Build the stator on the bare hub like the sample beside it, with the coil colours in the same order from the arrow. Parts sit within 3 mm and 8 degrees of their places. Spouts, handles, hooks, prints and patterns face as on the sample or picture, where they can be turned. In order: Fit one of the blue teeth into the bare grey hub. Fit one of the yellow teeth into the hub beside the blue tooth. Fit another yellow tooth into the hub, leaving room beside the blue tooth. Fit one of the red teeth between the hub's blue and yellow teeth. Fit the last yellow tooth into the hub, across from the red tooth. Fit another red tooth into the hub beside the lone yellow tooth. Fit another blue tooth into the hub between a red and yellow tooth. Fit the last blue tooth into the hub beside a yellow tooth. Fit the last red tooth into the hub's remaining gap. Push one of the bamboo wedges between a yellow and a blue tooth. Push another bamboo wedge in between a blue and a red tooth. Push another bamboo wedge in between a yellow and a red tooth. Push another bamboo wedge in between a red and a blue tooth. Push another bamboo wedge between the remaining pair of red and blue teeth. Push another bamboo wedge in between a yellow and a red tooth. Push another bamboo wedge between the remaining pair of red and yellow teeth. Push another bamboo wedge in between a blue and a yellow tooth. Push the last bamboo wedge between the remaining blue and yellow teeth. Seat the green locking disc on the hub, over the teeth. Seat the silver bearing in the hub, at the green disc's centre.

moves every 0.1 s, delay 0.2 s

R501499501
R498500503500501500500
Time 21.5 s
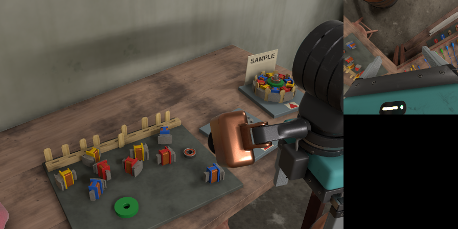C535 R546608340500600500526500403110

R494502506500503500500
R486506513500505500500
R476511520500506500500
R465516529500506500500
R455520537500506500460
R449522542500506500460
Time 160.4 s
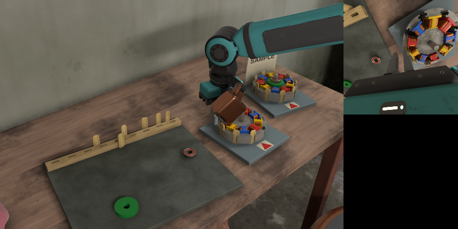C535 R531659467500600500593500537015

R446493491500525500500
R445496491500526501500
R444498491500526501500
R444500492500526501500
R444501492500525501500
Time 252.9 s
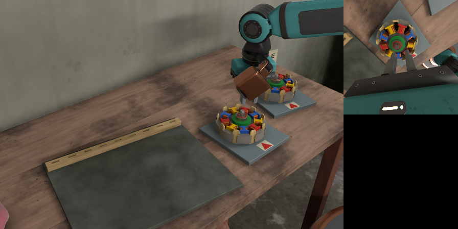C535 R557645474500600500599500516045

R525470484
R519478488
R513485492
hold
R504496498
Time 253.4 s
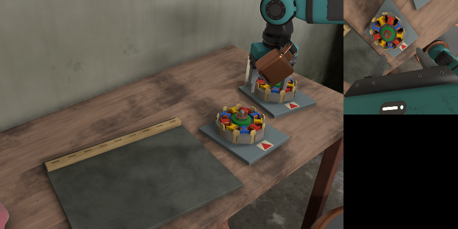C535 R566633469500600500599500516080

hold
hold
hold
hold
hold
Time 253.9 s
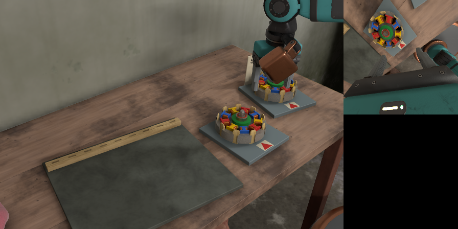C535 R567632468500600500599500516080

hold
hold
hold
hold
hold
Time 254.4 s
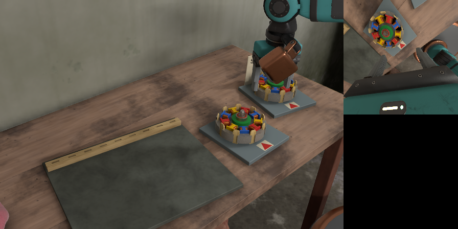C535 R567632468500600500599500516080

done
